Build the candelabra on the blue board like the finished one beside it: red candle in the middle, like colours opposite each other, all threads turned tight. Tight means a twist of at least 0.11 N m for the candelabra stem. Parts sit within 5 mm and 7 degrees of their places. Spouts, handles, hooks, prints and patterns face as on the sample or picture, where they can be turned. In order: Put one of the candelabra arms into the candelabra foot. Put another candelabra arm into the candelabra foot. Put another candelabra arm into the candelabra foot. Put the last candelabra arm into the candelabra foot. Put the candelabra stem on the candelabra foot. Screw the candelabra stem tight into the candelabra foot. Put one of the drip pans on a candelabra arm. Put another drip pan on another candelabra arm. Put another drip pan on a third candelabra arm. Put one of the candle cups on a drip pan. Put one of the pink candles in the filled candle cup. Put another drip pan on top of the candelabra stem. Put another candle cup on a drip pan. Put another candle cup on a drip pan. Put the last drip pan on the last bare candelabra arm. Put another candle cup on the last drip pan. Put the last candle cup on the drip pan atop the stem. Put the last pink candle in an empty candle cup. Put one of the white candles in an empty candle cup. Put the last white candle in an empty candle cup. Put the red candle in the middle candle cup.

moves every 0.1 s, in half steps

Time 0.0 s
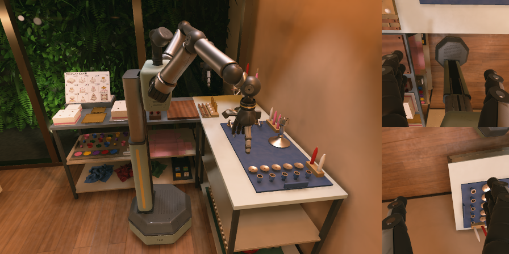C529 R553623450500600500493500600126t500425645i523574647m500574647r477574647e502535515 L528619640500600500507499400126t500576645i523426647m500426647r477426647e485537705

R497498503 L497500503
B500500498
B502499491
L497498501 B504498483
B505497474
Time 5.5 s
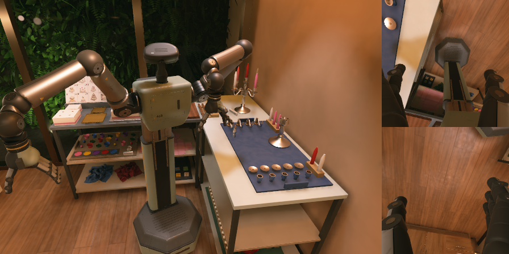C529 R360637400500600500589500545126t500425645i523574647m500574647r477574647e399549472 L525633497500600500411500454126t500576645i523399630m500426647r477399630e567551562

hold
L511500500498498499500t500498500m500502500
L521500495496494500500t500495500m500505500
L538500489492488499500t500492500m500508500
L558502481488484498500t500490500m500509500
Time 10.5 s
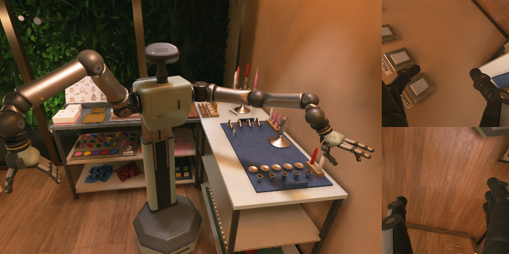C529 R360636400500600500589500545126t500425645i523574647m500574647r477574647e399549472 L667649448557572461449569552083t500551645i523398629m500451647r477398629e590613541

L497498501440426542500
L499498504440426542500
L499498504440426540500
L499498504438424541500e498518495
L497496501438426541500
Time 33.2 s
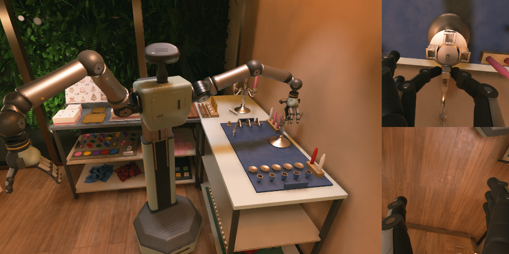C529 R360636400500600500589500545126t500425645i523574647m500574647r477574647e399549472 L671670603499600495487505599013t500517645i523422645m500486646r477422645e592583590

L497486501t500504499i500498499m500495500r500498499
L497474501t500507500i500488494m500491500r500488494
L496464500t500508500i500483491m500493500r500483491
L492462504t500504500i500484490m500496500r500484490
L482474515499502502500t500501500i500489492r500489492
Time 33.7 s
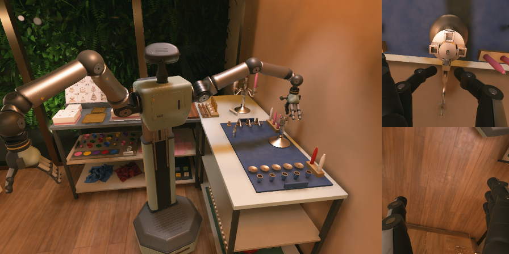C529 R360636400500600500589500545126t500425645i523574647m500574647r477574647e399549472 L670663603500600495488505599027t500524644i523405635m500478646r477405635e590579591

L468488529499506502500
L454500545500518500500i500496497r500496497
L444508554499528502500i500496497r500496497
L439512554499534502500i500496497r500496497
L439514554501536503500i500496496r500496496
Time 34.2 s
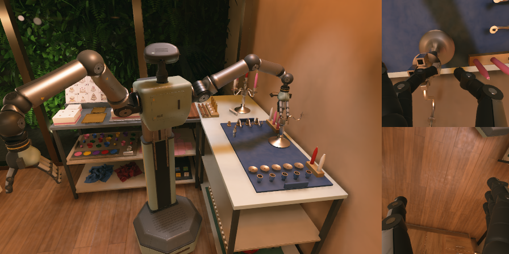C529 R360636400500600500589500545126t500425645i523574647m500574647r477574647e399549472 L657665616497600495510505599027t500523644i523401632m500478646r477401632e588574590

L439516554501536503500i500496497r500496497e506506483
L441518555500536504500
L441518555500538504500
L441518555501538503500
L442520553502536501500
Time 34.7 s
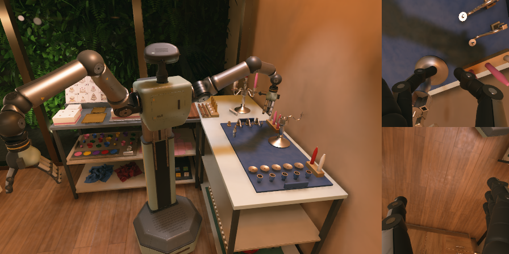C529 R360636400500600500589500545126t500425645i523574647m500574647r477574647e399549472 L641671631493600499544504590027t500523644i523398629m500478646r477398629e589576586

L442522553503536503500
L443522551503536503500
L443522551502538501500
L442524553502538501500
L442526553503536503500
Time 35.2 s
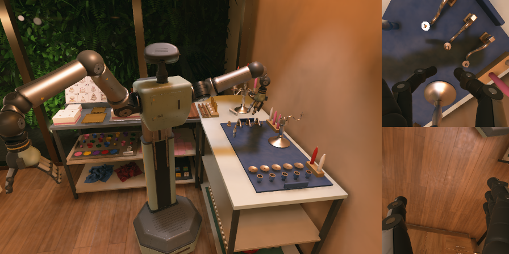C529 R360636400500600500589500545126t500425645i523574647m500574647r477574647e399549472 L626678645492600504573503569027t500523644i523398629m500478646r477398629e593583583

L444526552503536503500
L445528550502536501500
L445530550502538501500
L445530550504538501500
L446534548504536500500
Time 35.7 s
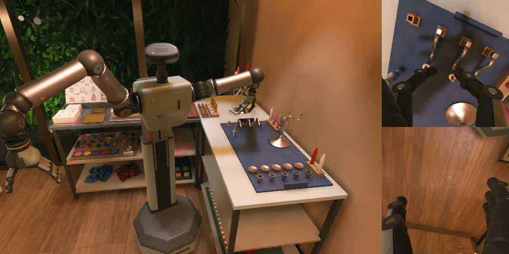C529 R360636400500600500589500545126t500425645i523574647m500574647r477574647e399549472 L611686659493599510592503539027t500523644i523398629m500478646r477398629e596592585

L446538546503536499500
L448544547502534501500
L454548543504530501500
L468544529502518501500
L482536515500508500500
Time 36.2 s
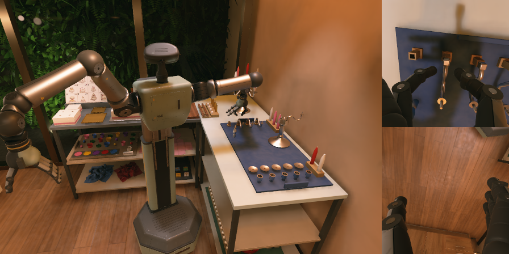C529 R360636400500600500589500545126t500425645i523574647m500574647r477574647e399549472 L600699670495599513599503515027t500523644i523398629m500478646r477398629e597601592

L492520505
hold
hold
hold
L499512502500502500500
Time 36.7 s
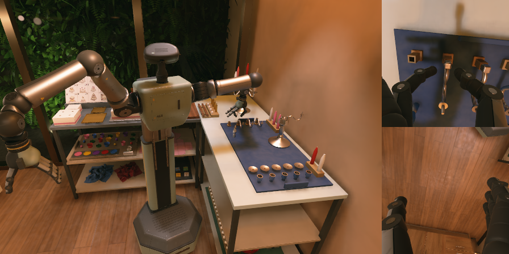C529 R360636400500600500589500545126t500425645i523574647m500574647r477574647e399549472 L600701670495599513599503514027t500523644i523398629m500478646r477398629e597602593

L502526501
L502532501503502499500
L502530501m500501500
L500524500502502501500t500496500m500504500
L498518499
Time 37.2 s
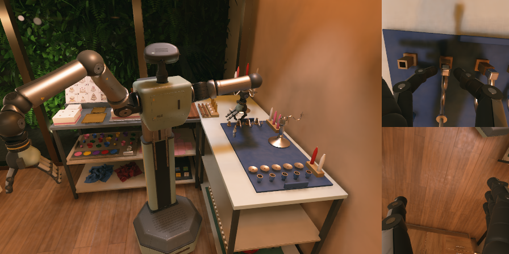C529 R360636400500600500589500545126t500425645i523574647m500574647r477574647e399549472 L601709670496599514599503512024t500522644i523398629m500480646r477398629e597603594

L497510501m500504500
Lt500496500m500504500
Lm500504501
Lt500496501m500504501
Lm500505500
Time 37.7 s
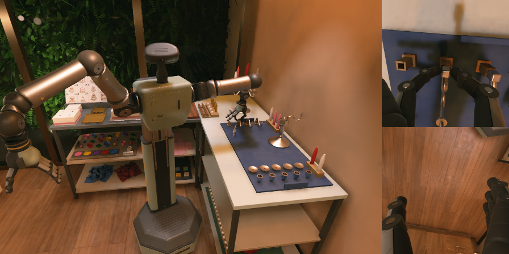C529 R360636400500600500589500545126t500425645i523574647m500574647r477574647e399549472 L601709670495599514599503512014t500517645i523398629m500486647r477398629e597604595

Lt500496500m500506499
Lt500496498m500508497
Lt500485493i500504504m500524488r500504504
L497496501t500476487i500506505m500536477r500506505
L497484501t500473485i500506505m500540473r500506505
L497470501t500473485i500506505r500506505
